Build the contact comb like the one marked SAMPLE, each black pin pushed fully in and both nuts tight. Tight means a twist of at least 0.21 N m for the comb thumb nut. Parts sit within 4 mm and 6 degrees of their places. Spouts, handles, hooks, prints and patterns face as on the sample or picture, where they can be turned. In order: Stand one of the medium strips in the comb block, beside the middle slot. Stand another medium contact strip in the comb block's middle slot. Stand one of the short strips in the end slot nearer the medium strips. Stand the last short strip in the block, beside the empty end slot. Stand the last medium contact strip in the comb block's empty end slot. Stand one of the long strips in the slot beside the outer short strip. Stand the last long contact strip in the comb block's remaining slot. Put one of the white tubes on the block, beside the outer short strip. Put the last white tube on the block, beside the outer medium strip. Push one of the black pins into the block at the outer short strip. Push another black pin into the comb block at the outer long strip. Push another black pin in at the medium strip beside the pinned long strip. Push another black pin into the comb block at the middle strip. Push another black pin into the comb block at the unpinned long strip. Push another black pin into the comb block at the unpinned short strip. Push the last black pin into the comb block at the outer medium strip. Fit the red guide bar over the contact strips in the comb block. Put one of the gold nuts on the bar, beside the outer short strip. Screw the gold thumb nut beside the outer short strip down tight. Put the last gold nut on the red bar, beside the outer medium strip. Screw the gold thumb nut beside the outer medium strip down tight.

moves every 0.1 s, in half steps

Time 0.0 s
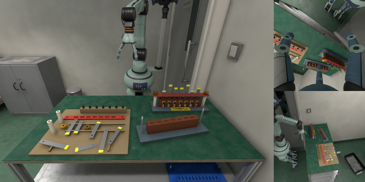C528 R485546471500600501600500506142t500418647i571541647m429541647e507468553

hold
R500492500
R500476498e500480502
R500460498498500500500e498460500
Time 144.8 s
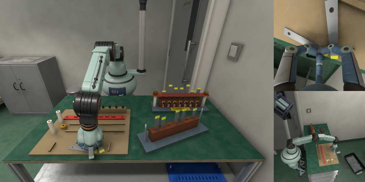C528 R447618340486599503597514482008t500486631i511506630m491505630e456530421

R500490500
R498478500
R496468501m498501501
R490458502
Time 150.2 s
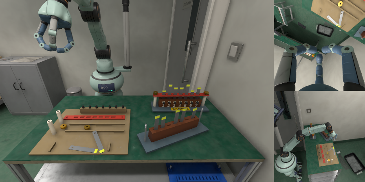C528 R428517359488591460599509491015t500485632i513508633m487508633e429482468

B475464525
B475464525
B474462526
B474462527
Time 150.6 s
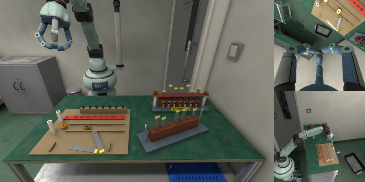C528 R422517369492591459600509500015t500485632i513508633m487508633e416482477

B473461528
B473461527
B472460527
B472460528
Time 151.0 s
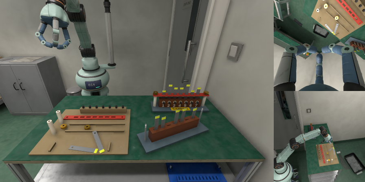C528 R417517379496591458599509508015t500485632i513508633m487508633e401482485

B472460529
B473460528
B473460528
B473461527
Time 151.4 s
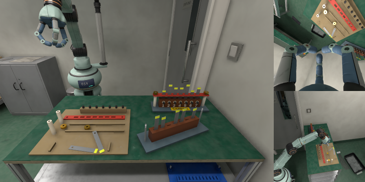C528 R410517387499591458598508517015t500485632i513508633m487508633e385482492

B473462526
B473462526
B475463526
B476465525
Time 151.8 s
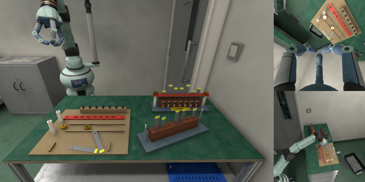C528 R403517395503591458597508525015t500485632i513508633m487508633e370482498

B477467524
B477468523
B478470521
B480471520
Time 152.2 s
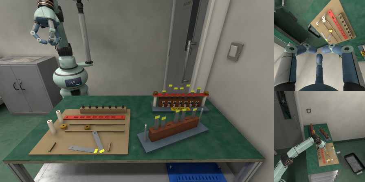C528 R398517401505591458595508530015t500485632i513508633m487508633e357482502

B481473519
B482475518
B484477516
B486480514
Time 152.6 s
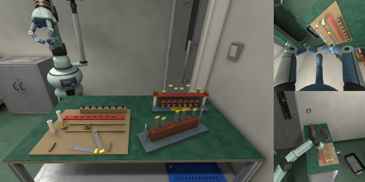C528 R392517406508591459593508536015t500485632i513508633m487508633e346482504

B487482513
B489484511
B490486509
B492489507
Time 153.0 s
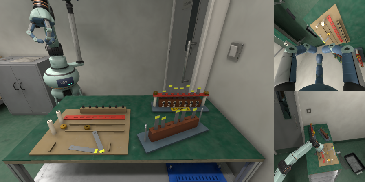C528 R389517408509591459592508539015t500485632i513508633m487508633e339482505

B494492506
B496495504
B498497502
hold
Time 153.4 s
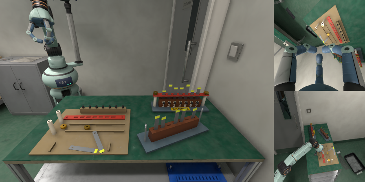C528 R388517410510591459591508540015t500485632i513508633m487508633e336482506

B501498501
B502496502
B502493502
B503490502
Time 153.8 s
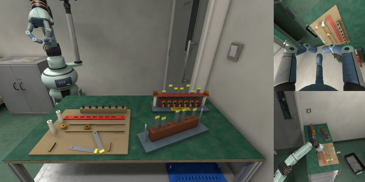C528 R387517408510591459591509541015t500485632i513508633m487508633e336482504

B504488503
B505486504
B506484505
B506482505
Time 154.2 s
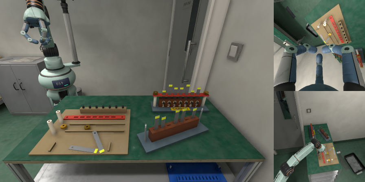C528 R386517403510591459590509542015t500485632i513508633m487508633e333482499

B507480506
B508477506
B508475507
B509474507
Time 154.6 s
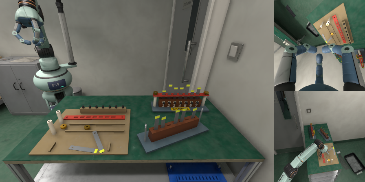C528 R383517396511591459590509543015t500485632i513508633m487508633e328482491

B510472508
B510471508
B511469509
B511468509
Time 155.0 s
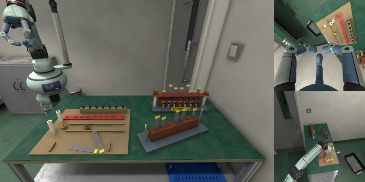C528 R379517386512591460589509546015t500485632i513508633m487508633e323482481

B512466509
B512465509
B513463510
B513463511
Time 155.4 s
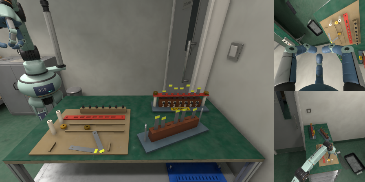C528 R375517374513591460587508548015t500485632i513508633m487508633e316482467

B513463511
B514461511
B514461511
B514461511
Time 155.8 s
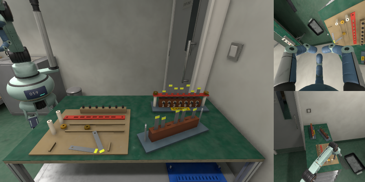C528 R372517362515591461585508551015t500485632i513508633m487508633e309482453

B514460511
B514461511
B514461511
B513461511
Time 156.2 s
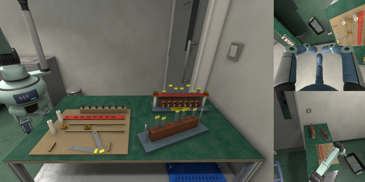C528 R369517350516591461584508554015t500485632i513508633m487508633e303482437

B513461511
B514462510
B514461510
B513463510
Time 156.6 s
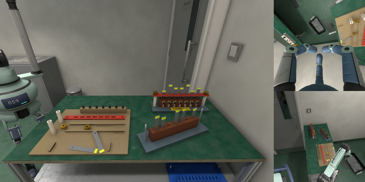C528 R365517335517591462582508557015t500485632i513508633m487508633e297482422

B512464510
B512465510
B512465510
B512467510
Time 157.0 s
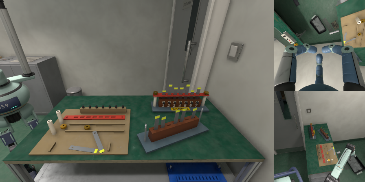C528 R363517324518591462580508559015t500485632i513508633m487508633e292482408

B511469509
B511470508
B510472508
B509473508
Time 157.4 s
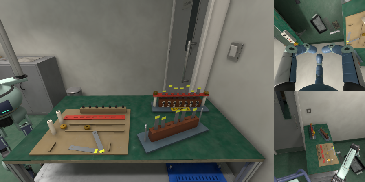C528 R362517314519591463578508561015t500485632i513508633m487508633e289482396

B508475507
B508477506
B508479505
B507481505
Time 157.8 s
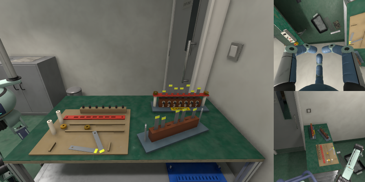C528 R361517306520591463577508563015t500485632i513508633m487508633e286482386

B506483505
B505486504
B504488504
B503490503
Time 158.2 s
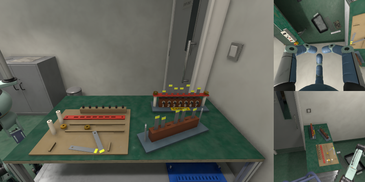C528 R360517302521591463576508564015t500485632i513508633m487508633e284482380

B503492502
B502494501
hold
B501498501
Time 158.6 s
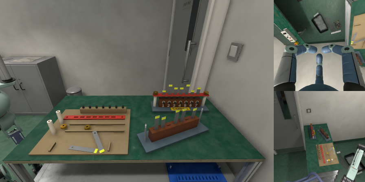C528 R360517299521591463576508564015t500485632i513508633m487508633e284482378

B504497502
B508493504
B513488506
B518484509
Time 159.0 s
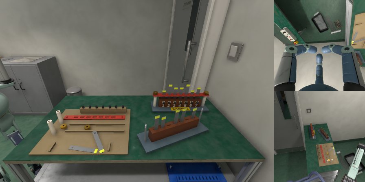C528 R363517296521591463575509565015t500485632i513508633m487508633e285482374

B522480511
B526476513
B530474515
B533471517
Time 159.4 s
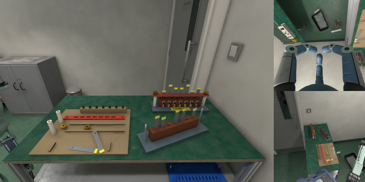C528 R371517286523591464573508568015t500485632i513508633m487508633e290482361

B536469518
B538467519
B540465519
B542463520
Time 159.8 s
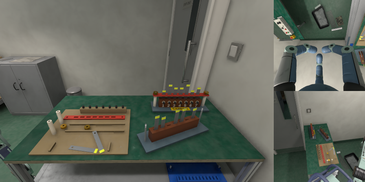C528 R384517272525591466568509572015t500485632i513508633m487508633e298482343

B542463521
B542464521
B542464521
B541465520
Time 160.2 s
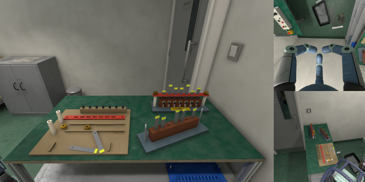C528 R397517260527591467564509576015t500485632i513508633m487508633e309482323

B538466519
B536468518
B534471517
B531473515
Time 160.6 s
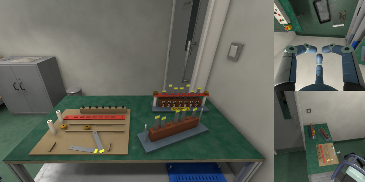C528 R413517246529591469559508580015t500485632i513508633m487508633e319482306

B527476513
B523479511
B519483510
B514487507
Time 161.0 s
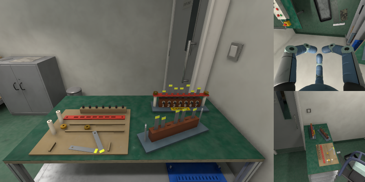C528 R420517240529591470557508582015t500485632i513508633m487508633e326482296

B510491505
hold
hold
hold
